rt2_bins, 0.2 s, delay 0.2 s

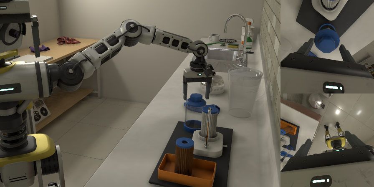R 337 53 477, 0 0 -100, 0 -100 0, 110. L 48 749 165, 0 0 -100, -26 -97 -1, 86. Base. Camera 1099 90 647, -87 33 -36, 36 93 0

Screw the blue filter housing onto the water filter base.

0 128 128 128 128 128 128 0 128 128 128 128 128 128 149 128 128 128
